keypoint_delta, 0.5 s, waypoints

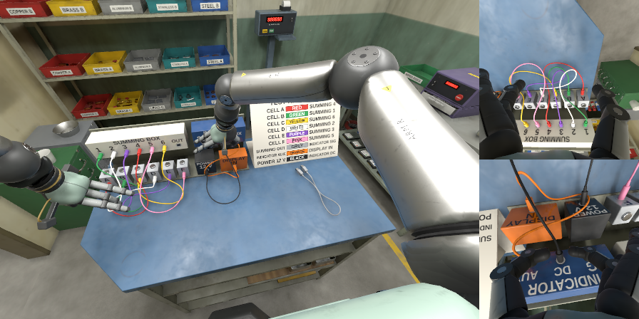R -72 514 560, -16 94 31, -98 -10 -18, 26, tips 0 -22 129, 23 102 129, 0 21 131, -23 98 133. L -415 480 283, 1 98 21, -100 1 -1, 111, tips 0 65 146, 23 -103 129, 0 -64 147, -23 -103 129. Base. Camera 1515, 0 73 69, 100 0 0

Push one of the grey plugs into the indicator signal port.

R573478472504501498495500494t500499500i500500500m500501500r500504496 L500500500532499499468500499t500486499i500500500m500521499r500500500 B500500500
